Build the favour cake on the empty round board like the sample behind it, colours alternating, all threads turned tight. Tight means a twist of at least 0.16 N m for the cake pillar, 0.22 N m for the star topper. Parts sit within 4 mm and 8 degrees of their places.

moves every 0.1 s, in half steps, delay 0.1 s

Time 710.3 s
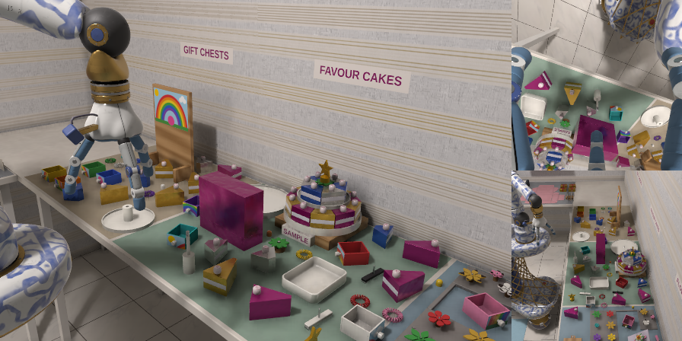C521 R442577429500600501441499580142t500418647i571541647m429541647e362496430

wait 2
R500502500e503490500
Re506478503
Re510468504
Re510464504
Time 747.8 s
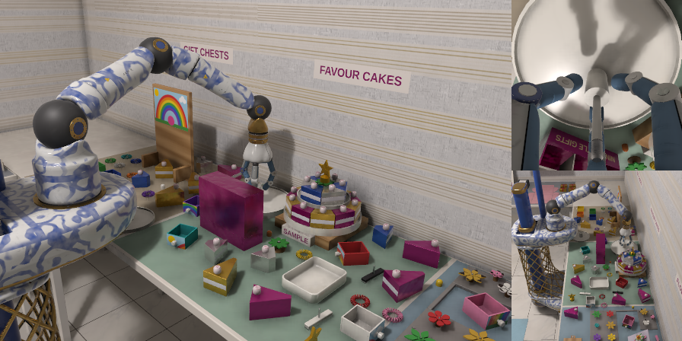C521 R504639574500600500583500444037t500474646i523514647m477513646e433538560

R499498499500382500500e515484484
R499498501500384500500
R500500500500384500500
R500500500501382501500
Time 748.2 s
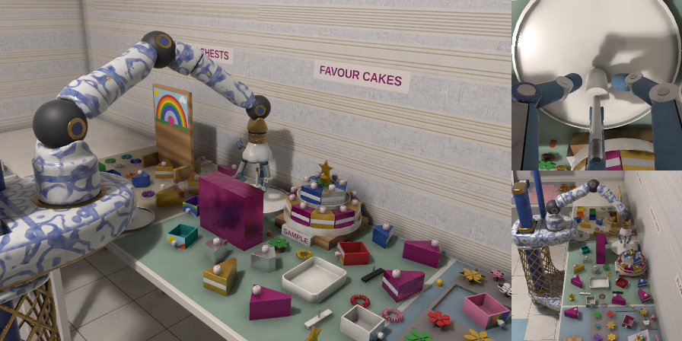C521 R504639574501600500594499535038t500473646i523514647m477513646e437533555

R500500500500384503500
R500498500499384501500e512488481
R500498500500384500500
R500498500500384500500
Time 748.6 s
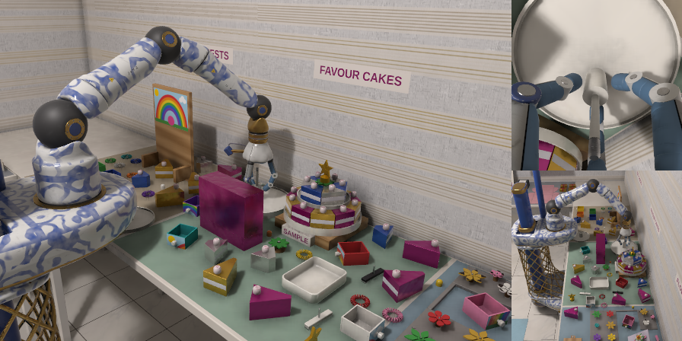C521 R504639574500600500546500589038t500473646i523514647m477513646e440531551

R500498500500382500500
R500500500500382500500t500502500i498498500m502499500
R500500500500384500500t500503499i496497499m504498499
R500500500500384500500t500501500i499499500m501499500e519494477
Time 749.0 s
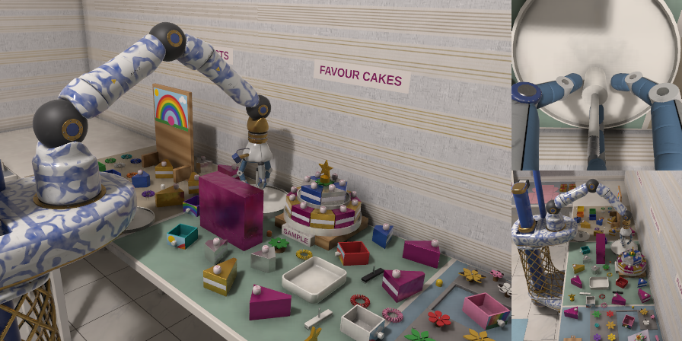C521 R504639574500600500454500589034t500475646i521512646m479512646e445528544

R500502500500382500500t500503499i496498498m504498498
R500500500500386500500t500508498i491495496m509495496
R500498500501406501500t500501500i499499500m501500500
R500498500500428500500t500503499i495496498m504498499
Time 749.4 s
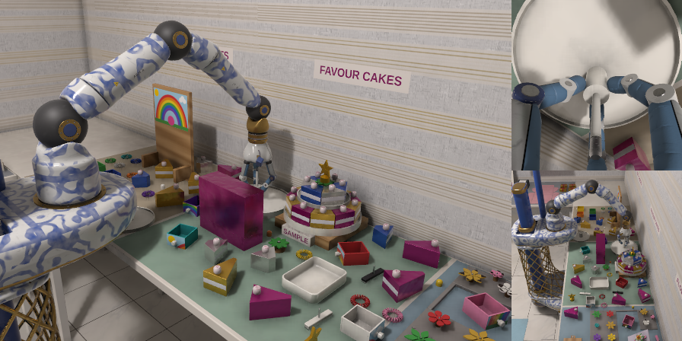C521 R504639574500600500407500536025t500478645i517511645m484509644e448527540

R501498501500460500500t500507497i490492495m509495496
R501500501500490500500t500510496i486491493m512493494e497502503
R501500501500524500500t500508497i489492494m508495496e492502511
R500500500500554500500i487491493m509494495
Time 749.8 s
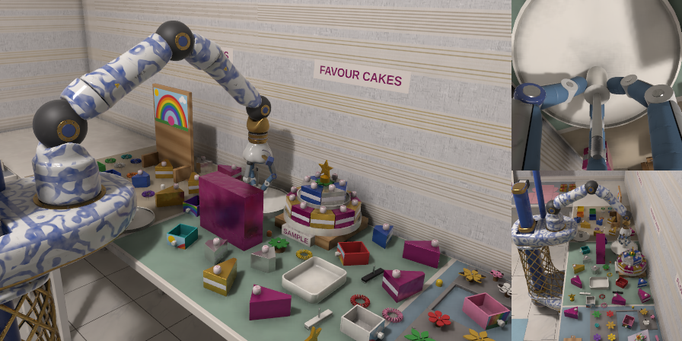C521 R504639574500600500401500515023t500480645i517511645m485509644e450527538

R500500500500584500500t500508496
R500500500500606500500
R500500500500616500500
R500502500500616500500e477510530
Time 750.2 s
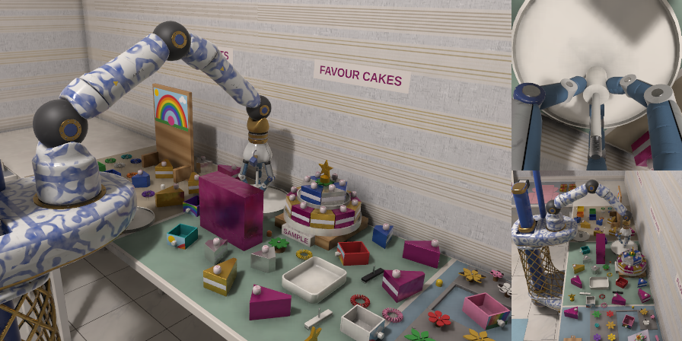C521 R504639574500600500429500570023t500479645i517510645m485509644e447527542

R499502499500616500500
R499502499500616500500
R499502499500616500500i489493494
R497502500500616500500
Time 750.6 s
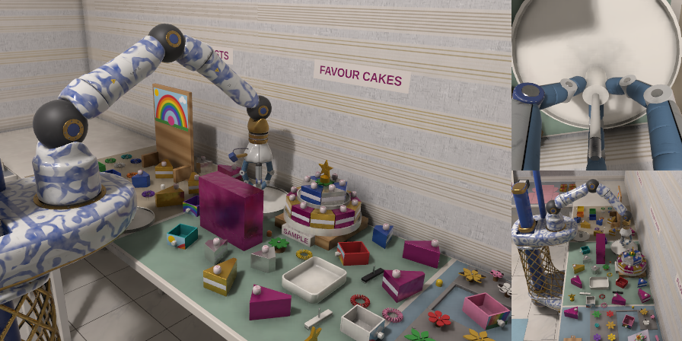C521 R504639574500600500505500600023t500479645i516510645m485508644e443529547

R497502500500614500500e479516530
R497502500499616501500
R497504500499616501500
R497504500500616500500
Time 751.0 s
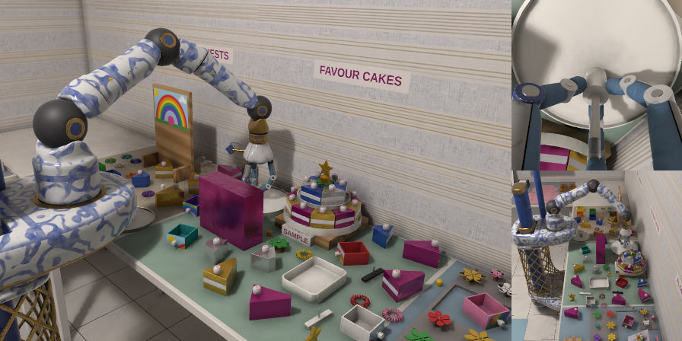C521 R504639574500600500583500555023t500479645i516511645m484508644e439533554

R496504502500616500500
R496504502500616500500e479522524
R496504502500616500500
R497504503500618500500t500508497i490491495m511495495
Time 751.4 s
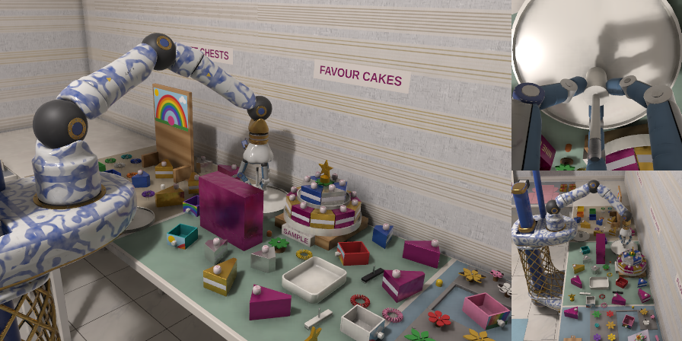C521 R504639573500600500597500475023t500480644i515511644m484509644e435537558

R497504503500616500500
R497504503500612500500
R499506504500602500500e485524519
R500506503500586500500
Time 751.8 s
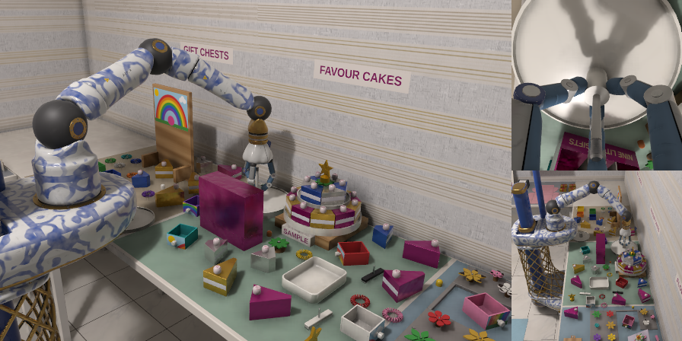C521 R504639573500600500556500417023t500480644i516511645m484509644e433539561

R500506503500568500500
R500506503500552500500
R500506503500530500500
hold
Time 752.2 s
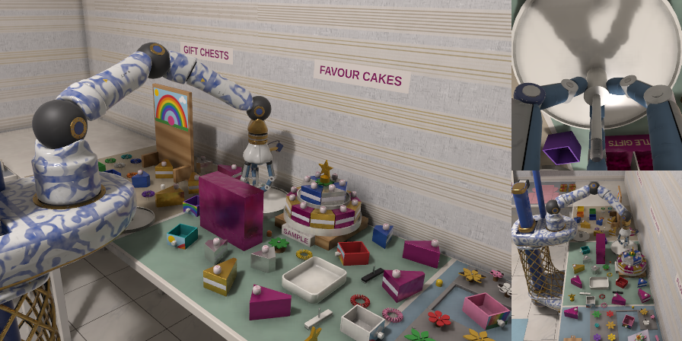C521 R504639574500600500514500401023t500480644i516511645m485510644e431542563

hold
R500506503500518500500t500510496i486488492m514491493
R501506501500538500500t500517491i477483483m522486485
R501506501500546500500t500519490i475482482m524485484
